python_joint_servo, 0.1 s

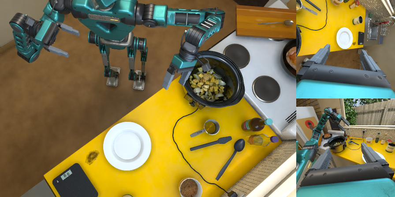R joints 62 31 -5 131 -79 77 8, 318 -71 461, 20 97 -15, 98 -20 5, 94. L joints -9 100 52 108 -73 84 71, 413 369 417, 65 -20 -74, 45 -68 58, 94. Torso joints 236. Camera 691 283 1258, -23 -1 -97, -14 99 2
right.servo_j([1.084, 0.545, -0.091, 2.280, -1.378, 1.343, 0.141])
right.gripper.move(0.094)
left.servo_j([-0.149, 1.752, 0.901, 1.885, -1.273, 1.468, 1.244])
left.gripper.move(0.094)
torso.move(0.236)

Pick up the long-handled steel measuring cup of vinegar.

right.servo_j([1.084, 0.545, -0.091, 2.279, -1.377, 1.343, 0.141])
left.servo_j([-0.302, 1.894, 0.764, 1.747, -1.354, 1.410, 1.380])
